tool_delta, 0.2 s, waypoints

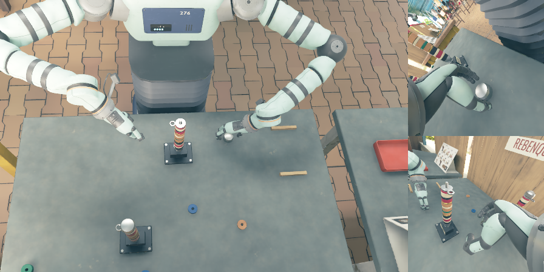R -109 920 456, 39 88 26, 56 0 -83, 28, tips 13 11 90, 13 67 92, 5 37 63. L 201 1112 538, 0 100 0, 100 0 10, 56, tips 13 -5 105, 20 -72 105, 5 -74 105. Base. Camera 1142, 9 90 43, 100 -10 0

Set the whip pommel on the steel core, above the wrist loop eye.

R500500500500500500501t500500500i500500500m500500500 L501501511500500500494t500494500i500506500m500507500 B500500500
